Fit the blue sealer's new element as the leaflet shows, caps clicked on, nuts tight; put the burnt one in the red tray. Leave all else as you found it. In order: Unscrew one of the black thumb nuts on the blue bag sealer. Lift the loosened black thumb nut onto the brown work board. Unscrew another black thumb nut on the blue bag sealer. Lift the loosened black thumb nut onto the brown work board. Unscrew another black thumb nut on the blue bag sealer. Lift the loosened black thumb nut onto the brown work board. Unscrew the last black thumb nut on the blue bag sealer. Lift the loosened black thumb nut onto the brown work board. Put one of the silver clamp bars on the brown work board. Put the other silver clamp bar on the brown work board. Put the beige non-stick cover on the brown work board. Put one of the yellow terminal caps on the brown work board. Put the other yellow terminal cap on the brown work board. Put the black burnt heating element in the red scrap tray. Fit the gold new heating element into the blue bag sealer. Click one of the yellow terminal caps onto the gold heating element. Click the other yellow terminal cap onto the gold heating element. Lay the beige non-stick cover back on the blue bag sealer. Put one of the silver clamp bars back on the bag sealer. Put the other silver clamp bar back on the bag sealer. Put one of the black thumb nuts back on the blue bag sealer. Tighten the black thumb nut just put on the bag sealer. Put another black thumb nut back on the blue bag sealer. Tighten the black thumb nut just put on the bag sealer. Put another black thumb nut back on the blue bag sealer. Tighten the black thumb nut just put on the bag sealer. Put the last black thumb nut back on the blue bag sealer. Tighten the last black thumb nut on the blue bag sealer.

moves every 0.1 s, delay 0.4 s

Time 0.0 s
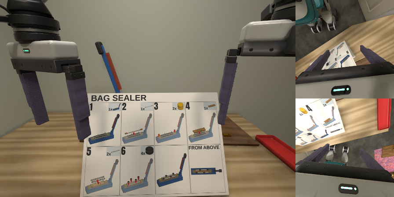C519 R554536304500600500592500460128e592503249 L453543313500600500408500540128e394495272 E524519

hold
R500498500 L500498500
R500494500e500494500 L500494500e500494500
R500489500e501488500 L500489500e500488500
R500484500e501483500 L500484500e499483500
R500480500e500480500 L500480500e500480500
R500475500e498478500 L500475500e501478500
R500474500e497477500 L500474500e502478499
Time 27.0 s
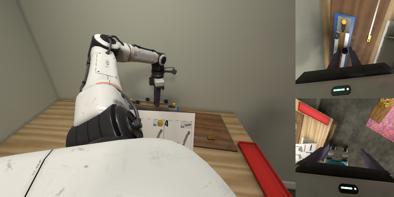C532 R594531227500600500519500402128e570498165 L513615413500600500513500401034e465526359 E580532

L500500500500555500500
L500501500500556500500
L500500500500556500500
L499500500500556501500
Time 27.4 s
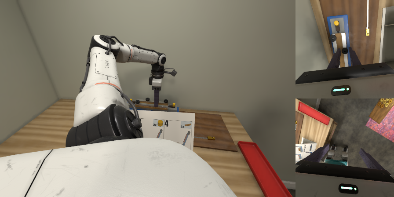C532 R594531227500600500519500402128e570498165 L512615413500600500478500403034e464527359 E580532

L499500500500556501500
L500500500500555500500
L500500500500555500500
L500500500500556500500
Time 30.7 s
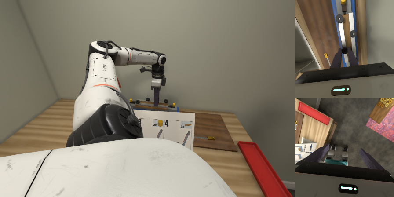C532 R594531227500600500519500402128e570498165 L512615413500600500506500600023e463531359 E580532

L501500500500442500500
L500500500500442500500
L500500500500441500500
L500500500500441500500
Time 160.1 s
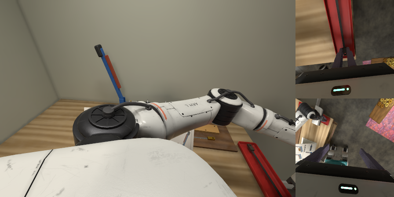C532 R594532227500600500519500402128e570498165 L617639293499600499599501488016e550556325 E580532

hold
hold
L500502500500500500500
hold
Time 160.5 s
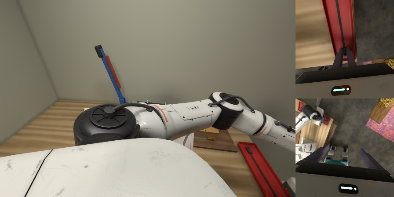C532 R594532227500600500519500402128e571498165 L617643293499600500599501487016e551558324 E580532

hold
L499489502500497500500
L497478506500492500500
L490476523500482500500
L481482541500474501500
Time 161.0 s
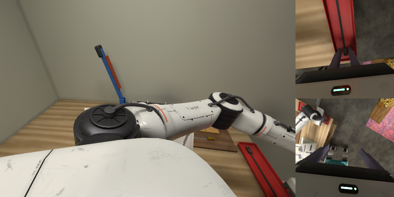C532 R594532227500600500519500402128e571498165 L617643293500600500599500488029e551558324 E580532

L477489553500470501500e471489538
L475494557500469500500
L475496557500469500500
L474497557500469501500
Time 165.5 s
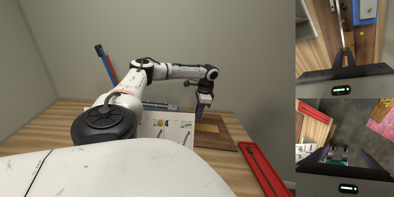C532 R594531227500600500519500402128e570498165 L564620388501600501515499599016e492546363 E580532

L471492528501500501500
L481503519501501501500
L490508510
L497509503
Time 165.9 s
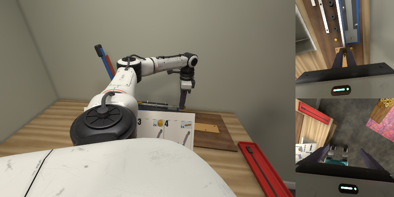C532 R594531227500600500519500402128e570498165 L546612405500600500517500599016e483544364 E580532

L500505500
hold
L500500500
hold
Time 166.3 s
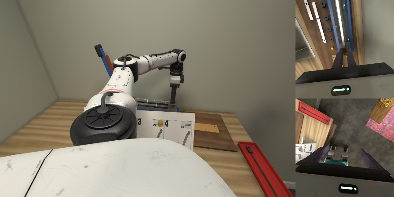C532 R594531227500600500519500402128e570498165 L536612414500600500518500598016e480544363 E580532

hold
hold
L499501500
L498502501
L498504501499499501500
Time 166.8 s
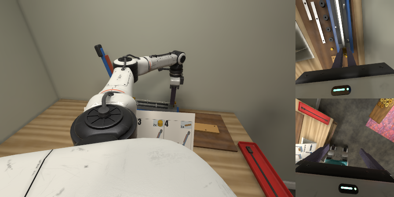C532 R594531227500600500519500402128e570498165 L536613414500600500518500598016e480544363 E580532

L499504500
L500504500
L499504501501500500500
L499505500
L499505500
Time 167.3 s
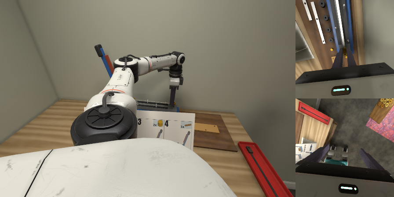C532 R594531227500600500519500402128e570498165 L536615414500600499517501599016e481545363 E580532

L500504500
L500504500
L500504500
L500504500
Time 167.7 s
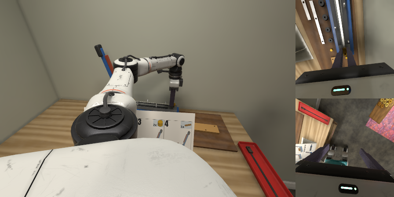C532 R594531227500600500519500402128e570498165 L535617414500600500517500599016e480545363 E580532

L500504500
L500504500
L500503500
hold
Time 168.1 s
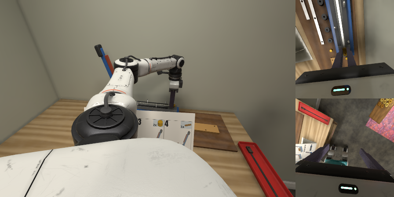C532 R594531227500600500519500402128e570498165 L535619414500600500517500599016e481545363 E580532

hold
L499500500
hold
hold
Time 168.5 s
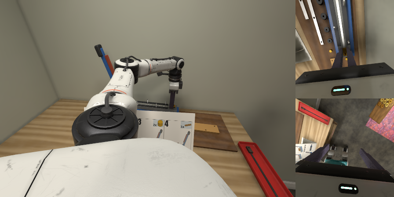C532 R594531227500600500519500402128e570498165 L536620414500600500517500599016e481545363 E580532

L500500500500500500514
hold
hold
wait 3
L500492500500494500500
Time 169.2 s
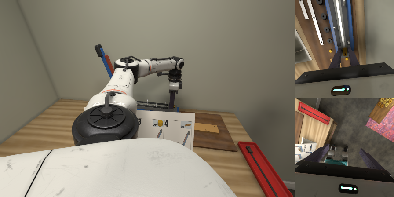C532 R594531227500600500519500402128e570498165 L535620415500600500517500599030e481545364 E580532

L501485499500485500500
L505482499500469500503
L509483498500455500500
L515489497500449500500e513497501
L520497496500447500500e518497501
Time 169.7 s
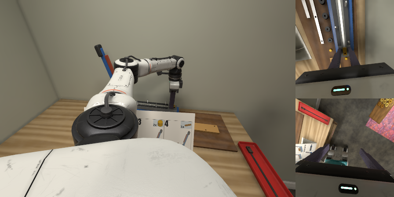C532 R594531227500600500519500402128e570498165 L535618414500600500510500600030e481545363 E580532

L522503496500446500500e520499501
L522506496500445500500e520502500
L521508496500445500500e518503498
L520511496500446500500e518502498
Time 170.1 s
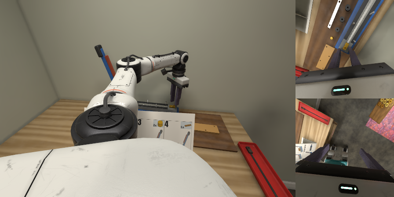C532 R594532227500600500519500402128e570499165 L541613413500600500445500584033e483545364 E580532

L517515497500446500500e518502498
L514517498500446500500
L510520498501446500500
L507521498501446500500
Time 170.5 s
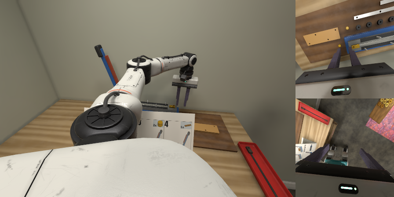C532 R594532227500600500519500402128e570498165 L550616412499600500401499515033e492545363 E580532

L505521499501447499500
L503520500500451499500
L501516500500463500500
L500511500500475500500
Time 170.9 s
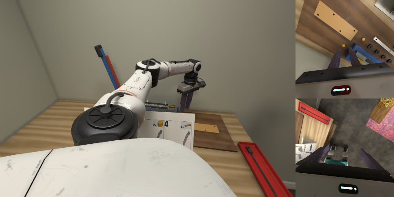C532 R594532227500600500519500402128e570498165 L556624411499600500422499437033e499547362 E580532

L500505500500487499500
hold
hold
hold
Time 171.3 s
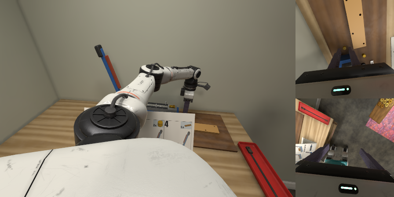C532 R594532227500600500519500402128e570498165 L557632410499600500476499403033e502551361 E580532

hold
L500508501
L500516501501500501500
L500519500
L500516500
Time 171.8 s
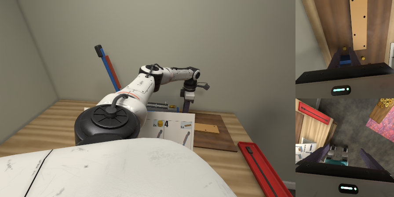C532 R594532227500600500519500402128e570498165 L557632410500600500483500401033e502551361 E580532

L500509501
hold
L500501500
L500500500500500500467
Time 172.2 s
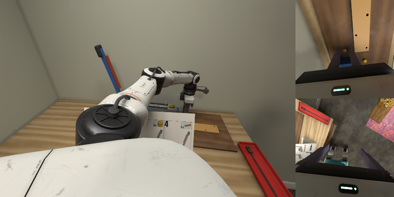C532 R594532227500600500519500402128e570498165 L557639411499600500483500401033e504553361 E580532

L500500500
hold
hold
hold
hold
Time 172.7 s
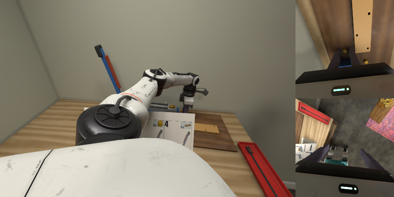C532 R594532227500600500519500402128e570498165 L557640411499600500483500401033e505555360 E580532

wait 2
L499488500e495490502
L496474500
L486461502
L477453504
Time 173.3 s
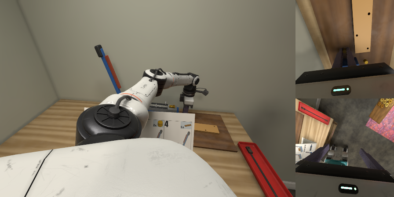C532 R594532227500600500519500402128e570498165 L557641411499600500483500401015e505555360 E580532

L471450505
L469453505
L473466505
L480481503
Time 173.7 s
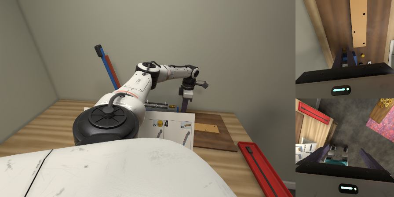C532 R594532227500600500519500402128e570498165 L553627412499600501483501401015e499549362 E580532

L489496502
L497506501
L500507500
hold
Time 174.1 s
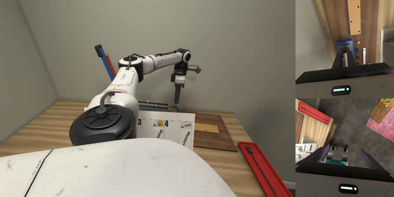C532 R594532227500600500519500402128e570498165 L540609414500600501483501401015e484544364 E580532

hold
hold
hold
L500501500500500499500
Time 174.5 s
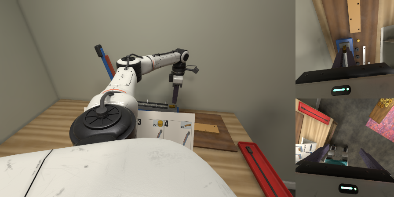C532 R594532227500600500519500402128e570498165 L539611414499600500483500401015e483544364 E580532

L501502500
L501503500
L501505500
L501505500
L500505500
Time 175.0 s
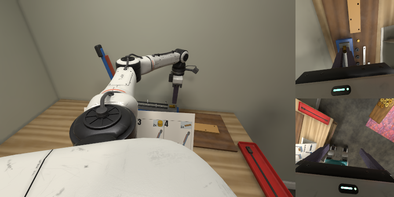C532 R594532227500600500519500402128e570498165 L539611414500600500483500401015e483544364 E580532

L500505500
L500505500
L500505500
L500505500
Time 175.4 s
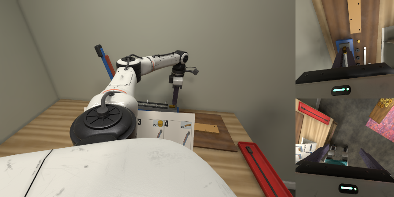C532 R594532227500600500519500402128e570498165 L539613414500600500483500401015e483544364 E580532

L500505500
L500505500
L500506500
L500505500
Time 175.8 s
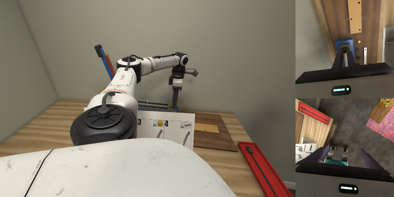C532 R594532227500600500519500402128e570498165 L539615414500600500483500401015e483545364 E580532

L500504500
L500506500
L500507500
hold
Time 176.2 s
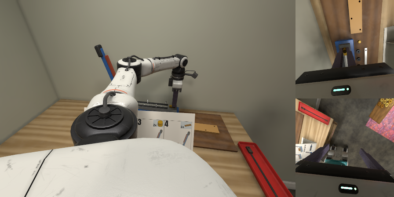C532 R594532227500600500519500402128e570498165 L539618414500600500483500401015e483545364 E580532

hold
L500502500
L500498500
hold
hold
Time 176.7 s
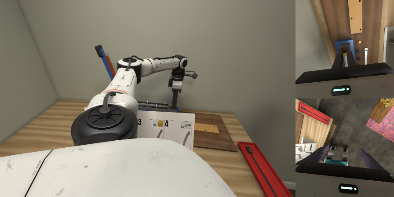C532 R594532227500600500519500402128e570498165 L539618414500600501483501401015e483545364 E580532

hold
hold
hold
L501498500500500499517
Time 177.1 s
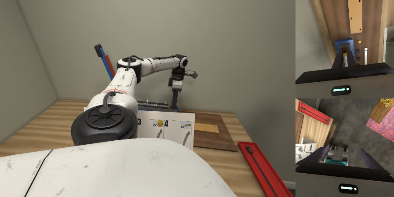C532 R594532227500600500519500402128e570498165 L539618414500600500483500401015e483545363 E580532

hold
hold
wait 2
L499500500
hold
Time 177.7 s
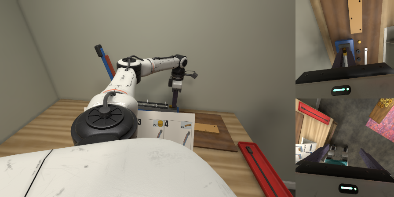C532 R594532227500600500519500402128e570498165 L539618414500600500483500401015e483545363 E580532

hold
hold
L500490499500504501500
L500482496500510501500
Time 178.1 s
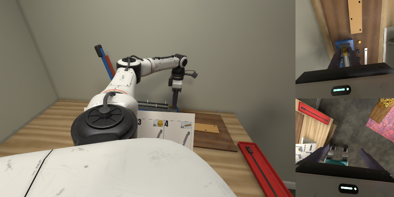C532 R594532227500600500519500402128e570498165 L539617414501600500483500401032e483545364 E580532

L499484482500521500500
L496494467500531500500
L495511461500538500500
L496528462499540500500
L497538471499538500500
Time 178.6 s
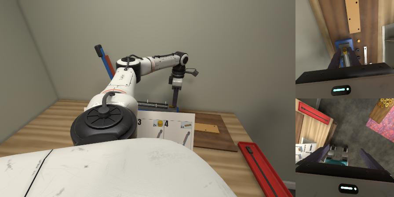C532 R594532227500600500519500402128e570498165 L539613413500600500476500403032e482544364 E580532

L498541482499535500500
L499533492499526500500
L500522497499517500500
L500511500500509500500
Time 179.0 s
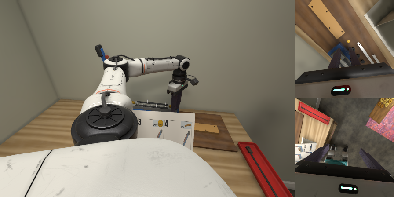C532 R594532227500600500519500402128e570498165 L538617398500600501429501429032e471544363 E580532

L500503500
hold
hold
hold
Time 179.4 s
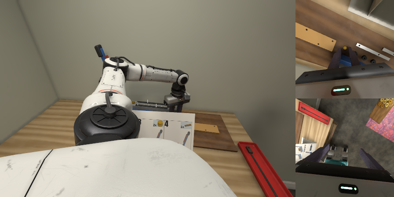C532 R594532227500600500519500402128e570498165 L537631393500600500407500463032e471545362 E580532

L499508500
L498516499
L499519499
L500517500
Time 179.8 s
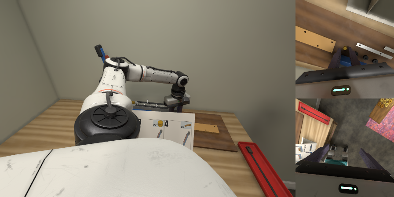C532 R594532227500600500519500402128e570498165 L537632393500600500406500466032e471545362 E580532

L500510500
hold
hold
L500500500500499500468
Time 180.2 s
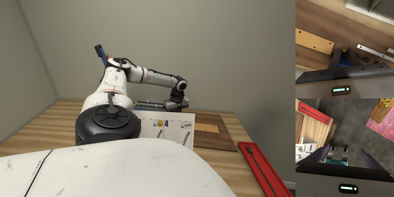C532 R594532227500600500519500402128e570498165 L537639392500600500406500466032e472545363 E580532

hold
hold
hold
hold
hold
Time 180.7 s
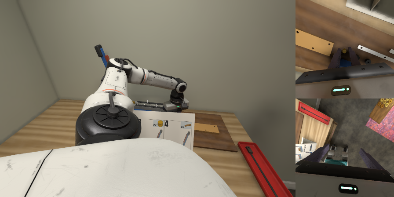C532 R594532227500600500519500402128e570498165 L537640392500600500406500465032e473546363 E580532

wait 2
L500489501500498500500
L497476502500494500500
L488466506499488501500
L479461511499483501500
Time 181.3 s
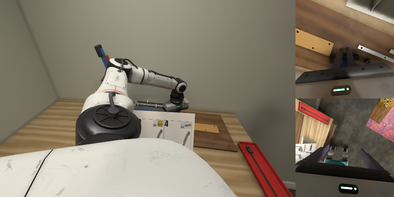C532 R594532227500600500519500402128e570498165 L537640392500600500406500465015e473546363 E580532

Re500499500 L466467517500481500500e472499493
L456476522500481500500
L452483524500480500500
L450485526500480501500
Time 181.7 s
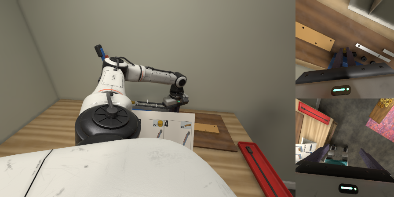C532 R594532227500600500519500402128e570498165 L535631394500600500410500456015e469544362 E580532

L451485526500480501500
L451484525500480500500
L450484526500480500500
L450485526500480501500e490502495
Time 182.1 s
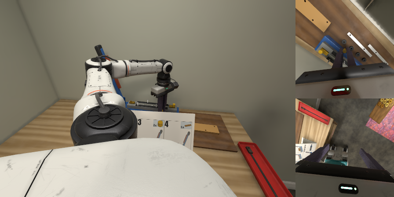C532 R594532227500600500519500402128e570498165 L514619404500600500430500428015e454543357 E580532

L452486525501480501500
L455488523501481501500
L465496518500485501500
L478505512500489501500
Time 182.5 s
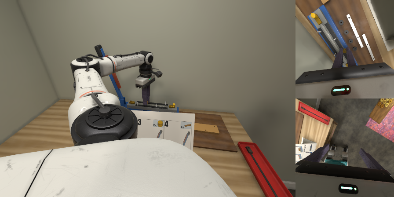C532 R594532227500600500519500402128e570498165 L495612414501600499452500412015e449542355 E580532

L490509506
L497509502
L500505500501500500500
L501502500
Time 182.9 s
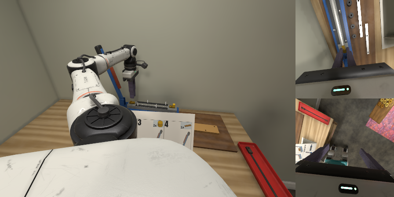C532 R594532227500600500519500402128e570498165 L475608423501600499478499402015e447543354 E580532

hold
hold
hold
L500501500
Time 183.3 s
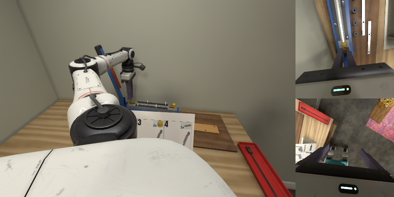C532 R594532227500600500519500402128e570498165 L473611425500600500483500401015e447543354 E580532

L501502501
L501503502
L500504501
L500505500
L500505500
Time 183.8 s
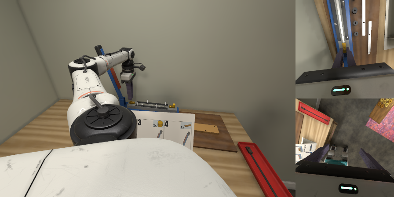C532 R594532227500600500519500402128e570498165 L473612425500600500483500401015e447543354 E580532

L500505500
L500505500
L500505500
L500505500
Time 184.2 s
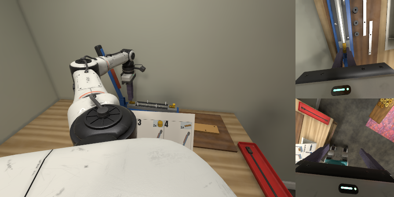C532 R594532227500600500519500402128e570498165 L473614425500600500483500401015e448543354 E580532

L500505500
L500505500
L500505500
L500505500
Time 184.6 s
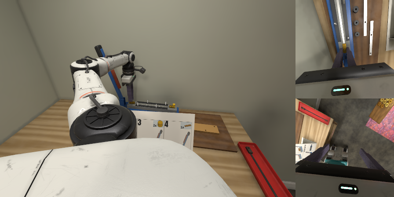C532 R594532227500600500519500402128e570498165 L473616425500600500483500401015e448544355 E580532

L500505500
L500506500
L500507500
L501506500
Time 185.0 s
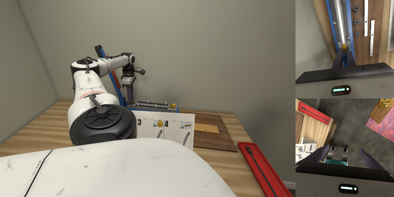C532 R594532227500600500519500402128e570498165 L473618425500600500483500401015e448544355 E580532

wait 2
L501502500
L501499500
L501498500
hold
